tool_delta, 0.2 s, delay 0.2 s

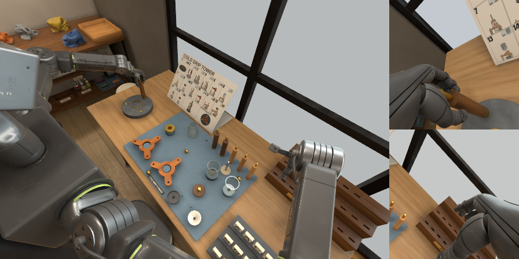R 306 484 254, 0 100 0, 66 0 76, 81, tips 13 -10 103, 18 89 104, 3 90 105, -11 90 102, -24 88 86. L -299 672 869, -1 100 -1, -34 -1 -94, 29, tips 12 -19 104, 20 -60 105, 6 -60 105, -8 -33 53, -18 -33 48. Base. Camera 820, 2 78 62, 100 -3 0

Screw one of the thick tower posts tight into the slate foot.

R500500500500500500500 L501498500501501392500t500499500i500500500m500501500r500499501l500500502 B500500500
